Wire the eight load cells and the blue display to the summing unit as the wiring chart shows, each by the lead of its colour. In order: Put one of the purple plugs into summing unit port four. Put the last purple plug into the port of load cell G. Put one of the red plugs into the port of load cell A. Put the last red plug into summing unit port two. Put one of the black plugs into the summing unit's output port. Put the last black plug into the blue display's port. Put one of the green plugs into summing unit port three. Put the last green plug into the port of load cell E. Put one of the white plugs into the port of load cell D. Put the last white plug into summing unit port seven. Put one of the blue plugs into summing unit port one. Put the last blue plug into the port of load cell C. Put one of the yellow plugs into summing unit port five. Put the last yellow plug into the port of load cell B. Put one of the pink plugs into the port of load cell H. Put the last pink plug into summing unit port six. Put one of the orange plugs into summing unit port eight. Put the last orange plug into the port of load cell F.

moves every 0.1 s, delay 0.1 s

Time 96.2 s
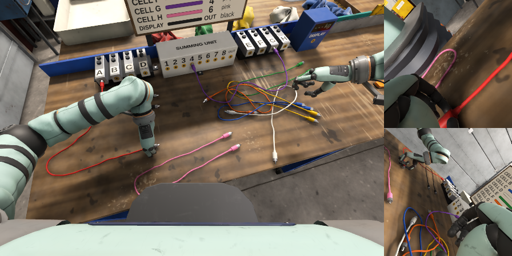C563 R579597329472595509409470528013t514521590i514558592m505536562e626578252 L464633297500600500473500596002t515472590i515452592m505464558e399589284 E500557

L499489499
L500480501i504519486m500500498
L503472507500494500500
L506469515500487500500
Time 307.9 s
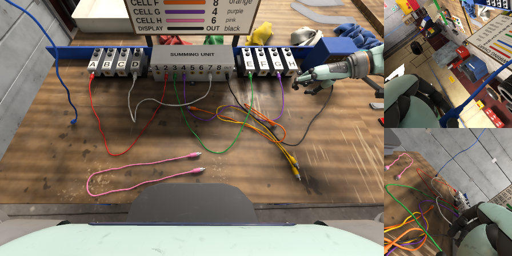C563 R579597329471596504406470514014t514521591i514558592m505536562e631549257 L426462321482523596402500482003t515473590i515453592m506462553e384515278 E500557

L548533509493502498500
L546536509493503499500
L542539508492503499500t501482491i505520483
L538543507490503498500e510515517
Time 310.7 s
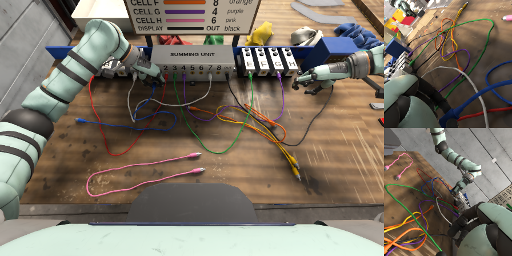C563 R579597329471596504406470514014t514521591i514558592m505536562e631549257 L466613348500600499400500500003t514473590i516453592m506462553e404584291 E500557

hold
L499497499
hold
hold
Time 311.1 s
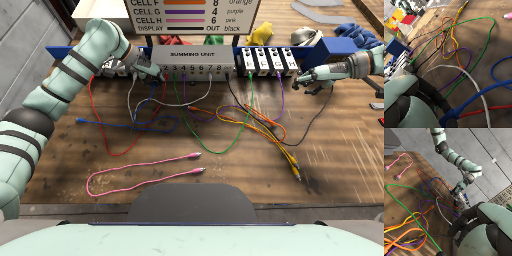C563 R579597329471596504406470514014t514521591i514558592m505536562e631549257 L466613349500600500400500500003t514473590i516453592m506462553e405584292 E500557

L500498500
L500498501
hold
hold
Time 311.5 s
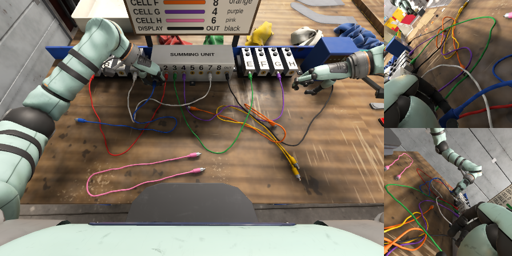C563 R579597329471596504406470514014t514521591i514558592m505536562e631549257 L466613349500600500400500500003t514473590i516453592m506462553e405584292 E500557

hold
L498499511498499500500
L498500524496499500500
L499501529496499500500
L498503528496498500500
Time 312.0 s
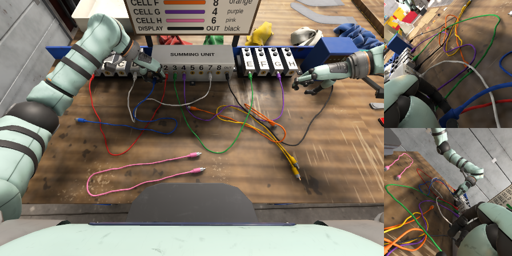C563 R579597329471596504406470514014t514521591i514558592m505536562e631549257 L466613355500600497400500499003t514473590i516453592m506462553e409581296 E500557

L498509517
L499515506
L499516502
L499513502
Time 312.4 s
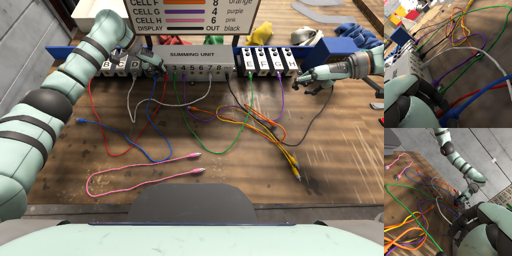C563 R579597329471596504406470514014t514521591i514558592m505536562e630549256 L466618362500600492400500498003t514473590i516453592m506462553e417579300 E500557

L499507505500500500500
L499501508
L500498510
L499497511
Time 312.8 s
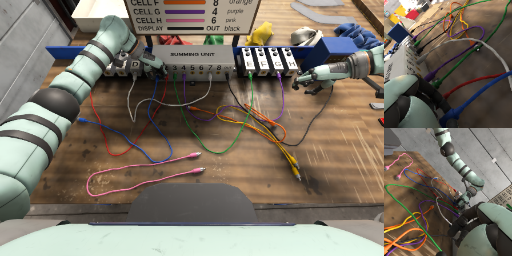C563 R579597329471596504406470514014t514521591i514558592m505536562e631549257 L466622365501600492400500498003t514473590i516453592m506462553e421578302 E500557

L499497509
hold
Lt502480488i504518486
hold
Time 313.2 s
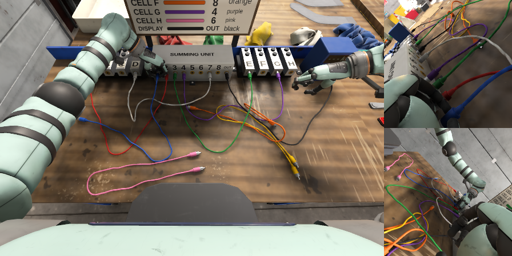C563 R579597330471595504406470514014t514521591i514558592m505536562e630549258 L466622368500600493400500499003t515473590i516453592m506462553e424576305 E500557

hold
L499498500
L499498496
L499499496
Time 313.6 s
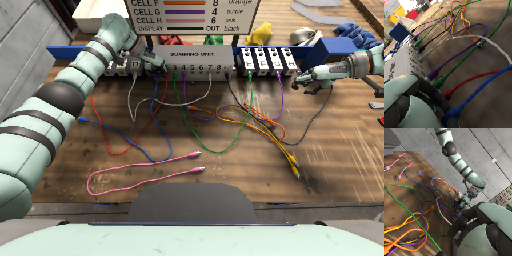C563 R579597330471595504406470514014t514521591i514558592m505536562e630549258 L466622368501600493400500498002t516473590i516453592m506462553e423577304 E500557

hold
hold
hold
Lt502485492i503515490
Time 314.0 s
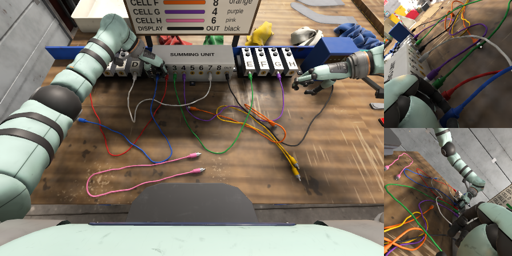C563 R579597329471596504406470514014t514521591i514558592m505536562e631549257 L466622366501600493400500498002t515472590i515453592m506462553e422578302 E500557

Lt501495498i501506497
Lt500501500i500499500
Lt500501500
Lt501502500i500498500
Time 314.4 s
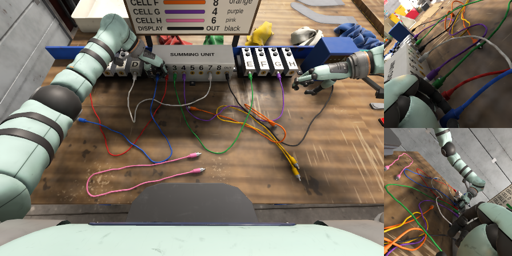C563 R579597329471596504406470514014t514521591i514558592m505536562e631549257 L466622366500600492400500498004t514474590i515452592m506462553e422578302 E500557

Li500498500
Lt500505500i499493499m500500501
Lt499505500i499492499m500501505
Lt499503500i499491499m500502506
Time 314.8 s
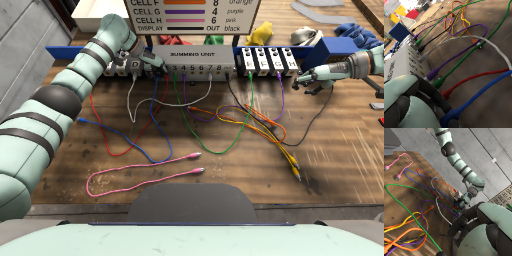C563 R579597329471596504406470514014t514521591i514558592m505536562e631549257 L466622366501600492400500498007t515476590i515451592m506462553e422578302 E500557

Lt500499500m500501506
L501496498t500497500i499493501m500500505
L501487494i499493502
L501477488501500501500t500501500i499491502
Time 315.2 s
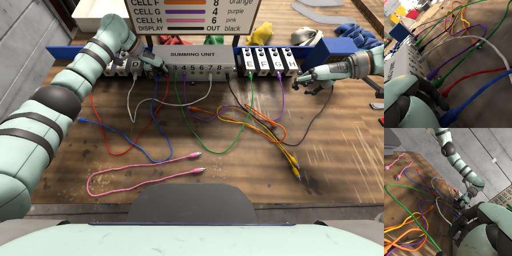C563 R579597329471596504406470514014t514521591i514558592m505536562e631549257 L466622366501600492400501498011t514478590i515446590m506464560e422578302 E500557

L497473475504499501500i500497501m500500501
L490475463506496500500i500501500
L475484462505488499500i500503500
L460494467502480499500i500503500
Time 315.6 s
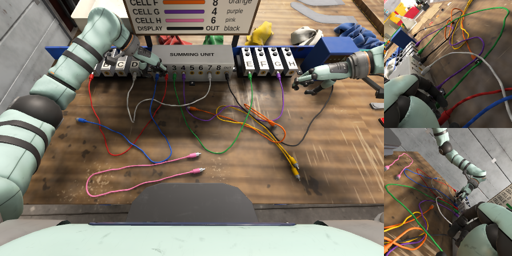C563 R579597329470595504406470514014t514521591i514558592m505536562e630549256 L464612356499600499400499495015t514478590i514439592m506464562e407580295 E500557

L452500472500476499500
L449502475499474499500e458503454
L448503475498474500500e463501452
L449503475499474500500
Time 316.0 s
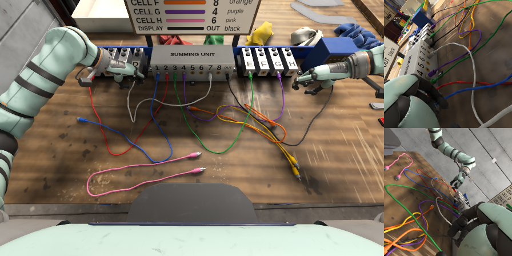C563 R579597329471595504406470514014t514521591i514558592m505536562e631549257 L445611344500600501408501461014t514479590i514442592m506464562e387583276 E500557

L450503476500474500500
L449503476499474500500
L449503476499474500500e480489452
L450503476500474500500e485490453
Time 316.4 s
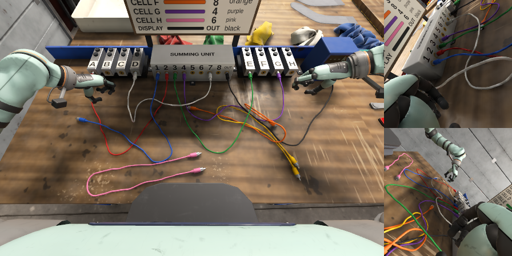C563 R579597329471595504406470514014t514521591i514558592m505536562e631549257 L423612334500600501430501428014t514479590i514442592m506464562e373580254 E500557

L451503477500474500500e489489455
L453503478499475500500e493490460
L462502482499480501500e496493470
L474501487499486501500
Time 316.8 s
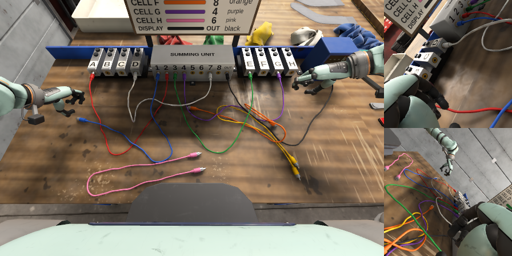C563 R579597329471596504406470514014t514521591i514558592m505536562e631549257 L402614324501600501463501407014t514479590i514442592m506464562e368575234 E500557

L486500493500493501500
hold
hold
hold
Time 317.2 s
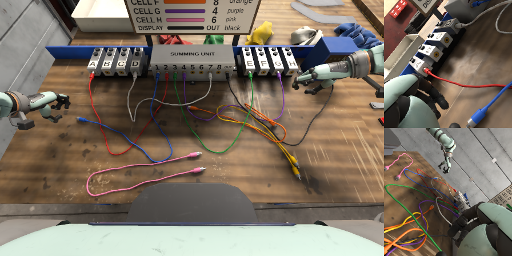C563 R579596329471596504406470514014t514521591i514558592m505536562e631549257 L395614321500600501475501403014t514479590i514442592m506464562e368574228 E500557

hold
hold
L501499499
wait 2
L500499498
hold
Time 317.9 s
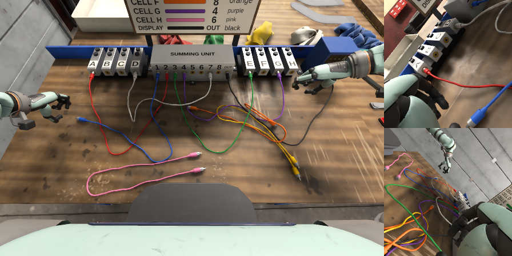C563 R579596329471596504406470514014t514521591i514558592m505536562e631549257 L395614321500600500475500403014t514479590i514442592m506464562e368574228 E500557

hold
L504508502500499500500
L507518505
L509524506500498500500
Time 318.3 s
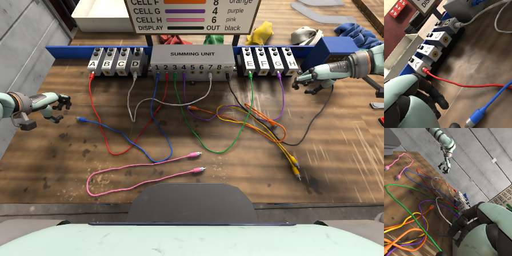C563 R579596329471596504406470514014t514521591i514558592m505536562e631549257 L396616321500600500476500403014t514479590i514442592m506464562e368575228 E500557

L509526506
L506522503500499500500
L503516501
L501514499
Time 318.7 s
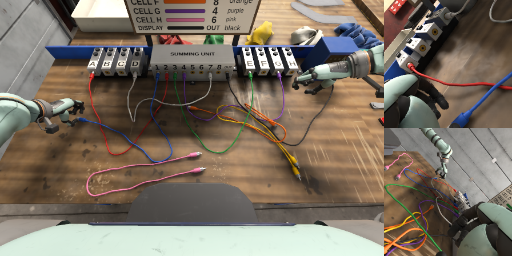C563 R579597329471596504406470514014t514521591i514558592m505536562e631549257 L399627323500600500477500403014t514479590i514442592m506464562e372583231 E500557

L500512499e507512499
L500506499
L500501499
hold
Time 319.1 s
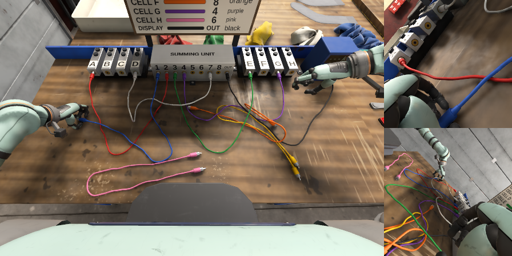C563 R579597329471596504406470514014t514521591i514558592m505536562e631549257 L399632324500600500478500403014t514479590i514442592m506464562e374587231 E500557

Lt500498500i500503500
Lt500496500i500505500
hold
Lt500497500i500505500
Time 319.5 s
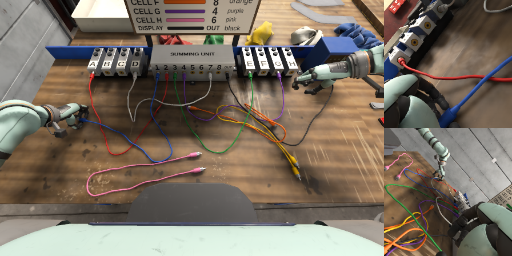C563 R579597329471596504406470514014t514521591i514558592m505536562e631549257 L399633324500600500478500403011t514478591i514444592m506464562e374587231 E500557

Lt500498500i500505500
Lt500498500i500505500
Lt500498500i501505500
Lt500502500i500501500
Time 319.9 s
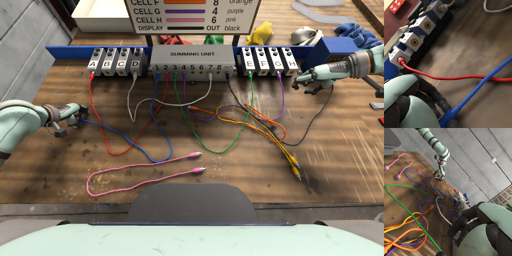C563 R579597329471596504406470514014t514521591i514558592m505536562e631549257 L399633324500600500478500403005t514474591i515450592m506464562e374587231 E500557

Lt501494496i502507495m500500499
Lt502485492i503514490m500500497
Lt503480488i504518486
Lt502482490i503517489m500500497
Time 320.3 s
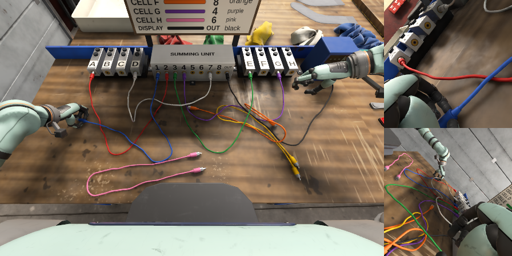C563 R579597329471596504406470514014t514521591i514558592m505536562e631549257 L399633324500600500478500403003t515473589i516452591m506464561e374587231 E500557

Lt503481490i504518488m500500497
hold
Lm500500497
hold
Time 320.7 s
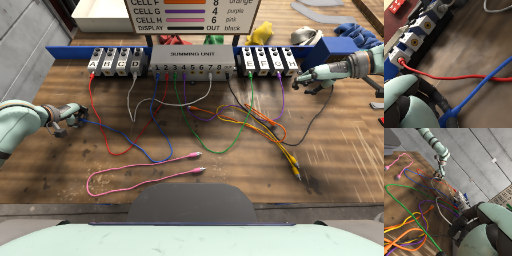C563 R579597329471596504406470514014t514521591i514558592m505536562e631549257 L399633324500600500478500403002t515472589i515452591m506463557e374587231 E500557

L500497499
L500490499m500500498
L500481499
L500472499
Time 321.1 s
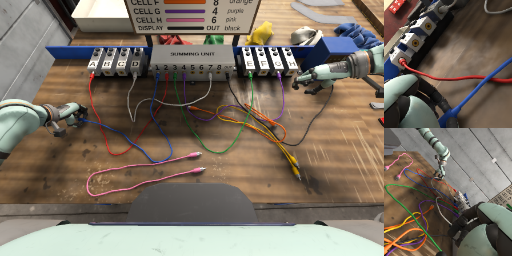C563 R579597329471596504406470514014t514521591i514558592m505536562e631549257 L399631324500600500478500403002t515472590i515452592m506463555e373586231 E500557

L500467499t502482489m500499499
L500469499
L500475500
L500486500
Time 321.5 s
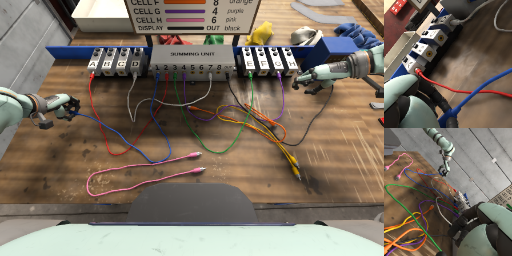C563 R579597329471596504406470514014t514521591i514558592m505536562e631549257 L399619324500600500478500403002t515472589i515452592m506463553e369578232 E500557

L499495499
hold
hold
B500501499
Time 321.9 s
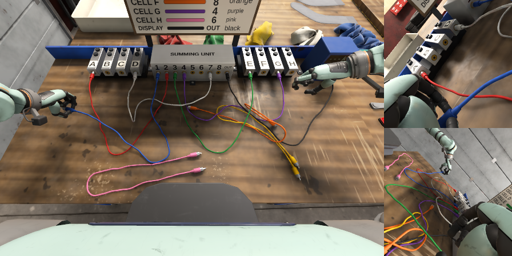C563 R579597329471596504406470514014t514521591i514558592m505536562e631549257 L399615324500600500478500403002t515472589i515452592m506462553e368576232 E500557

B498503490
B494508473
B490513456
B488516445
